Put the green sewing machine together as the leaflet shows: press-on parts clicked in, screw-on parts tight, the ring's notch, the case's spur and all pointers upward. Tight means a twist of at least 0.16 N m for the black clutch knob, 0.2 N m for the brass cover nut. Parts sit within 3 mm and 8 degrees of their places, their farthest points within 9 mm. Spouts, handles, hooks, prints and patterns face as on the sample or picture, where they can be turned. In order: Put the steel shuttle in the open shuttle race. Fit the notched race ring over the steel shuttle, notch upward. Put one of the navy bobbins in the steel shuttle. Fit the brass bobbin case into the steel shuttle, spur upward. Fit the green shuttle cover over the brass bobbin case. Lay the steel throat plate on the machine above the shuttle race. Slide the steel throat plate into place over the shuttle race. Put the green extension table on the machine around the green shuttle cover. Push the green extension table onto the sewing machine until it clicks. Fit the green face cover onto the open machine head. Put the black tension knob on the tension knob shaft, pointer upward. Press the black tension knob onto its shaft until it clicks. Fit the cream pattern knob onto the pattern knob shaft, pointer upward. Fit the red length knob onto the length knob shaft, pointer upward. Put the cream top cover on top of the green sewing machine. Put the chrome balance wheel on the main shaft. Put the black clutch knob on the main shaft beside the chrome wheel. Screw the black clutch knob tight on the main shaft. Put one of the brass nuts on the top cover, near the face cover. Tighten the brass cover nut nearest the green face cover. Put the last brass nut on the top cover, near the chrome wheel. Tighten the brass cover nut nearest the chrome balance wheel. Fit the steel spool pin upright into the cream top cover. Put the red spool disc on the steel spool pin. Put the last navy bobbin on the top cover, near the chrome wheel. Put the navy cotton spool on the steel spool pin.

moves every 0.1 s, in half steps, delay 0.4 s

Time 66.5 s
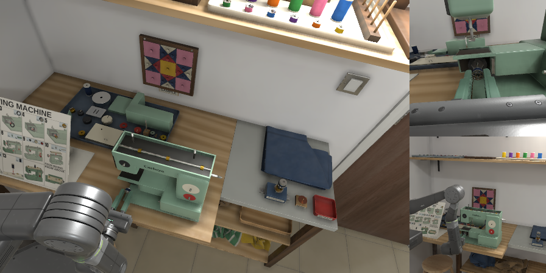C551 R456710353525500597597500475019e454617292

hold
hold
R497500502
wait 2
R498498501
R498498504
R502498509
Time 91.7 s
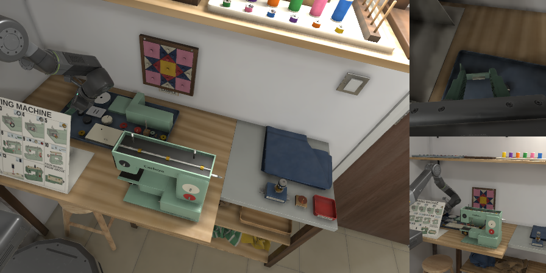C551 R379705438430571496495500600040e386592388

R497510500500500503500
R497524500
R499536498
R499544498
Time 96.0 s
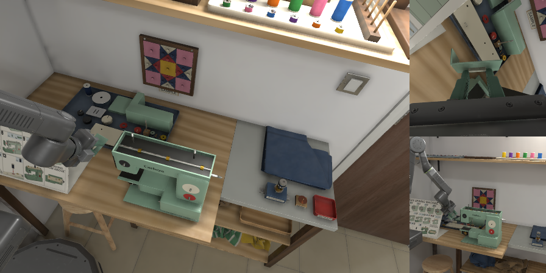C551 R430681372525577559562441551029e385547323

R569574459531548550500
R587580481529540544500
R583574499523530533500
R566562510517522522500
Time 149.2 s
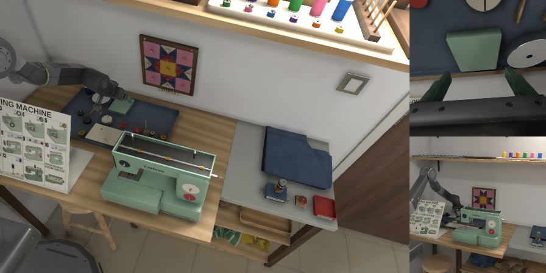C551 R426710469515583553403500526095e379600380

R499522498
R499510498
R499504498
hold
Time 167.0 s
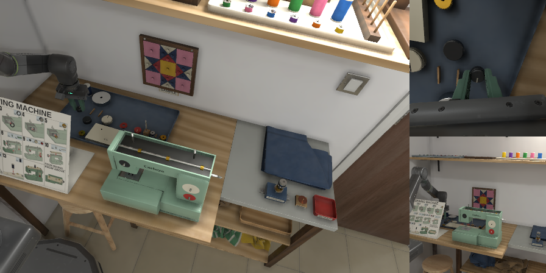C551 R385713452500600502400500500024e362595381

R582412439531478501500
R573406431536482500500
R562404424538484501500
R551402415540486499500
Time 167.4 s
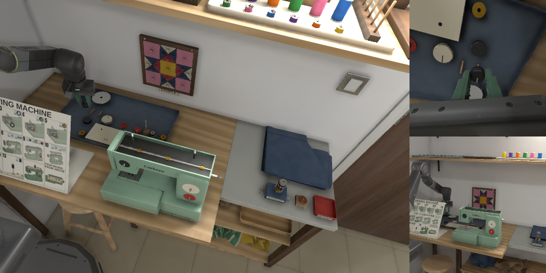C551 R398701446496599513401497489024e368587371

R541406410543490500500
R534414400542494498500
R529424391539498498500
R522440382538502496500
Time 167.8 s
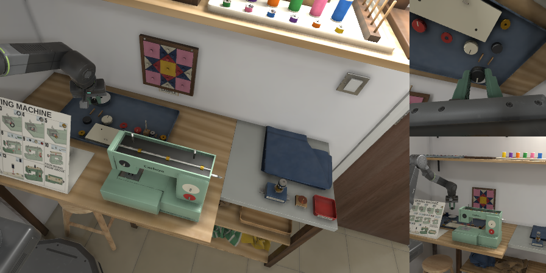C551 R415678429491591541404502474024e373571341

R519456374538504496500
R515474369534506494500
R513490366531508494500
R508506367528510494500
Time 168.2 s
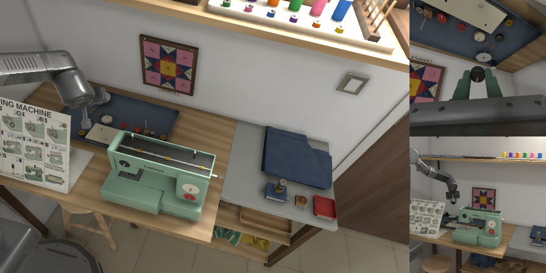C551 R422662410490576564404511472024e369564322

R510518369528512494500
R517528375535516496500
R532534384540518497500
R562542407546518497500
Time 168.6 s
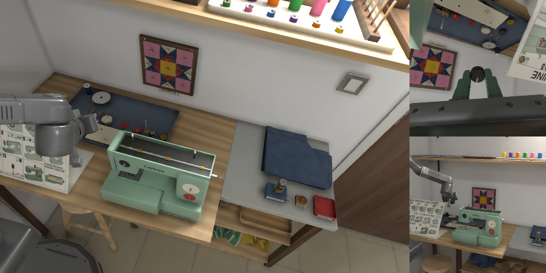C551 R426656378498555584404522483024e360561306

R589548429549518498500
R595550457542518498500
R580544479530514497500
R554532504519510498500
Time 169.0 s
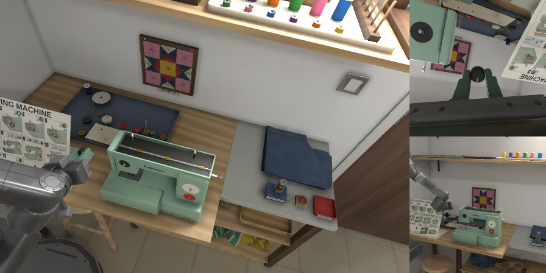C551 R430661354509534594404527500024e371563302

R533520520510506500500
R516508523
R505502516
R501500507
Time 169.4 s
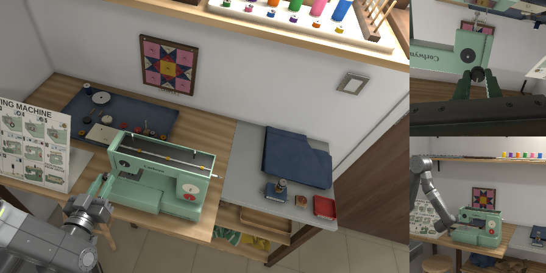C551 R449671343521504598406526520024e408578292

R498500504
hold
hold
hold
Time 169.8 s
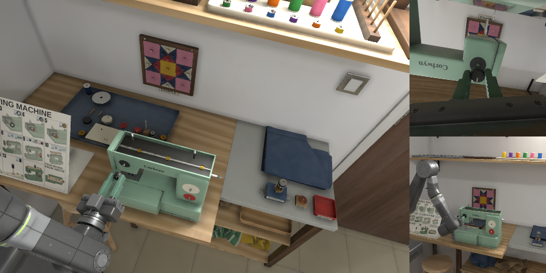C551 R454673347524500597406525523024e415582292

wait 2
R497500502
R496500505
hold
R498500501
hold
R498498501
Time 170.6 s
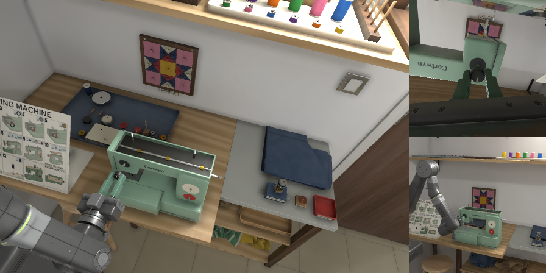C551 R454673347524500597406525523024e415582293

R501498507
R501498512500500497500
R501498512
R503498510
R503498510500502500500
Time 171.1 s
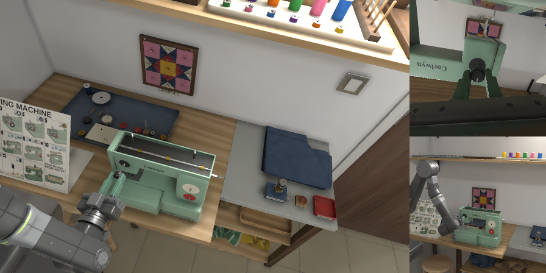C551 R454673348524500597406525523024e415582293

R501500512
R500500513
R501500512
R501498507
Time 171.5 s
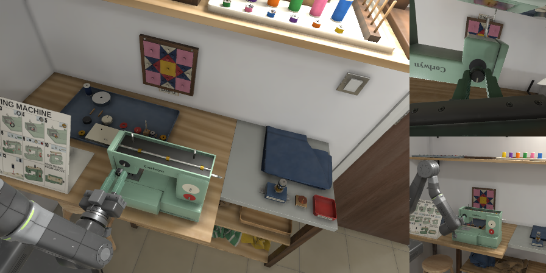C551 R455673350525500597407526524024e415582295

R498498504
R498500504
R499500506
hold
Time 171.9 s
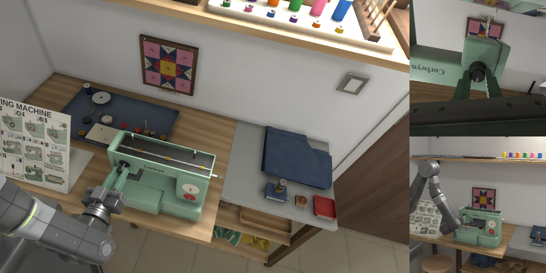C551 R456673353525500597407526524024e415582296

R499498506
hold
R499500506
R499500506
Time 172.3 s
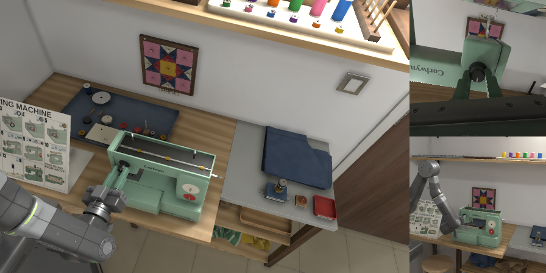C551 R456673353525500597407526524024e416582296

R501500507
R501500507
R501500507
R499500506
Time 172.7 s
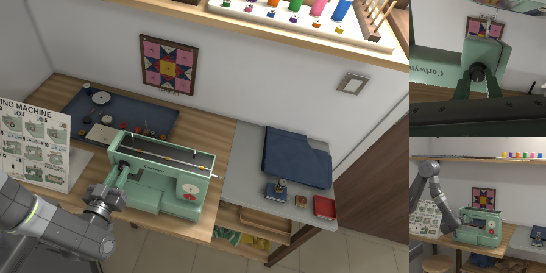C551 R456673354525499597407526524024e416582297

R499500506
R499500506
R501500504
hold
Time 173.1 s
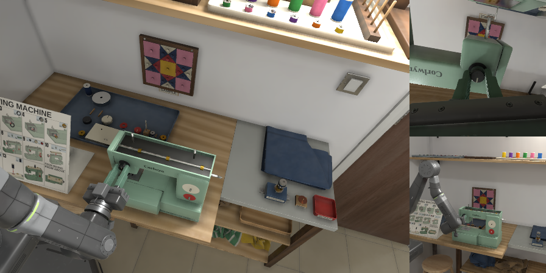C551 R456673355525499597407526524024e416583298

hold
hold
R499502506
R500502510
R501504512
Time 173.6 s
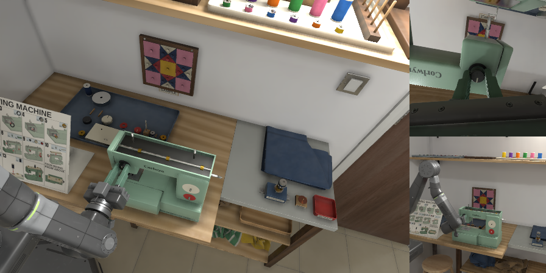C551 R456673356524499597407526524024e416583298

R502506516
R503506518
hold
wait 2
R505508519
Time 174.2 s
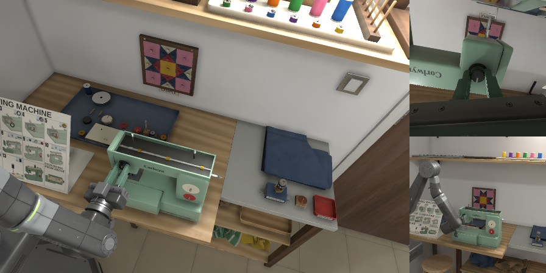C551 R456673356525499597407526524024e416583298

R504510522
hold
R504510522496500501500
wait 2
R506512524
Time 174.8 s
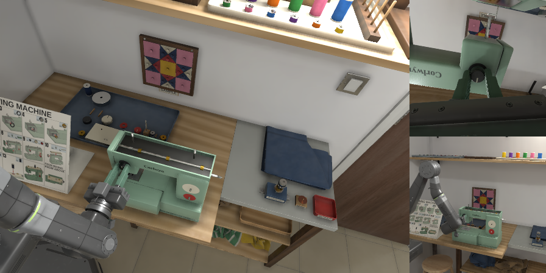C551 R456673356525498597407527524024e417583298

R505514526
R505516526
hold
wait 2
R505514526
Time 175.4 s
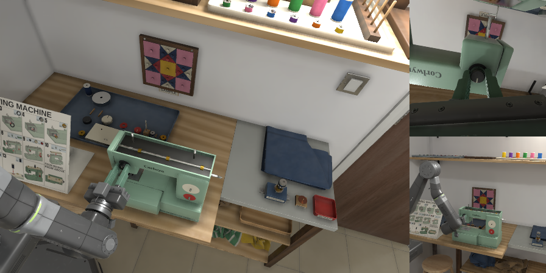C551 R456673356524497597407527524024e417584299

R505516529
R505516529
hold
hold
hold
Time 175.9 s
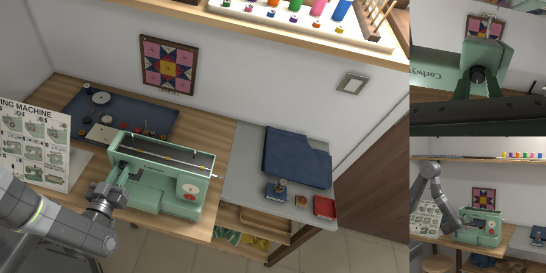C551 R457674357525497597407527524025e418584299

R502510519
R501506512
R499504506
R498502501497500500510
R498500501497500500509
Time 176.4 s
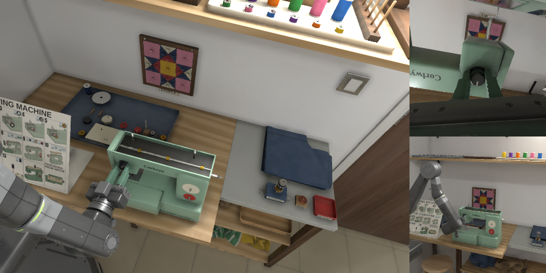C551 R457674357525498597407527524024e418584299

hold
hold
R497500502
hold
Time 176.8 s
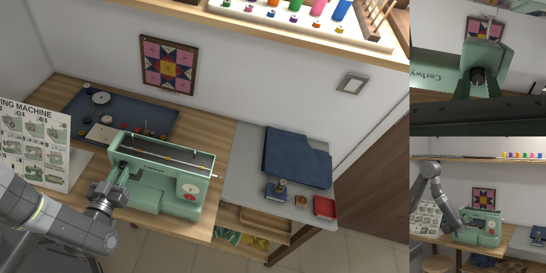C551 R457674357524499597407527524024e417584299

hold
hold
R497500492
R494500482
R487498464
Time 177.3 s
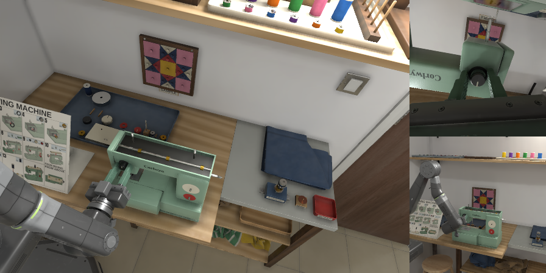C551 R457674357525500597407527524033e417583299

R481492449495498496500
R475480448486492488500
R469466460475488481500
R463454468462482474500
R458446469450476465540
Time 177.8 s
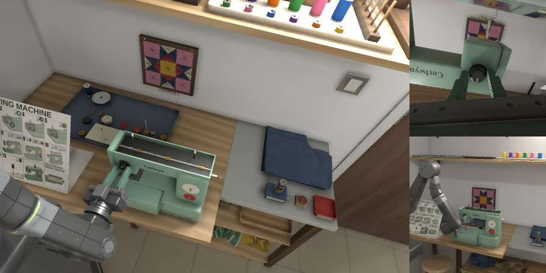C551 R455674351524500597407527523033e414582294

R460442481442470461540
R466444499436466463540
R473450518433464466540
R480456530431464467540
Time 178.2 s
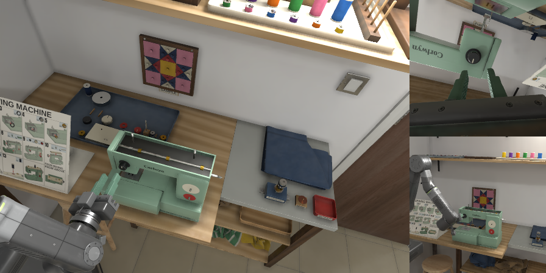C551 R449667343517515597410542509033e400573294

R489464539430468468528
R499470541430472468500
R510480545431476467500
R520490548435480465500
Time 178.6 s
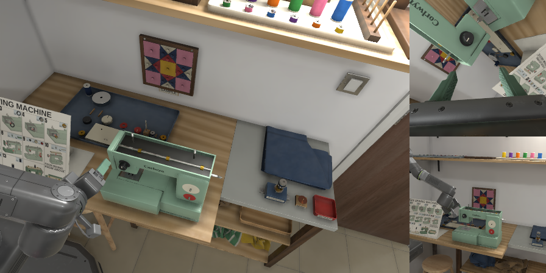C551 R442656342504555584427559465082e369562302

R526500550436482466500
R529508554439484467500
R529516554445486469500
R525520549454488473500
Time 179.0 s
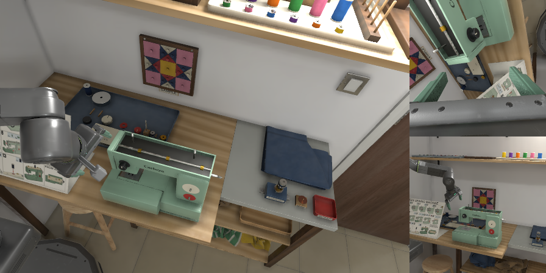C551 R443649352509591541455540420110e354561304

R521524534468492479500
R516526521482494486500
R509520505
R506512501
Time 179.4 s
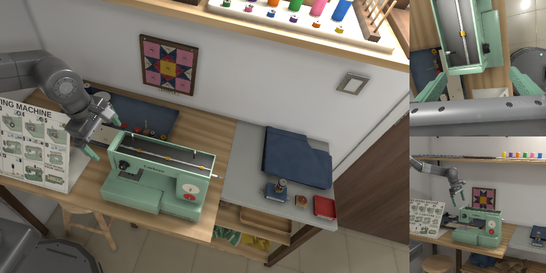C551 R448650362526596505470513405110e360562311

hold
R499502498
hold
hold
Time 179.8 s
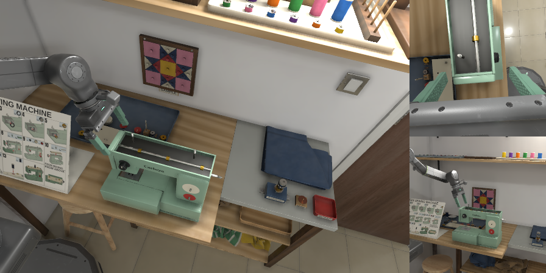C551 R452656368536593491475500403110e366564320

hold
R499498498499500498500
R499500498
R500506497
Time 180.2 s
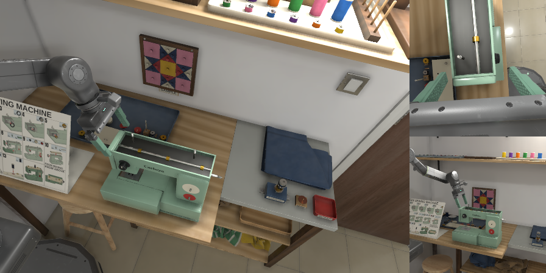C551 R452656367536593491475500403110e366564320

R503510498
R506514498
R506516498
R506518498
R508522497
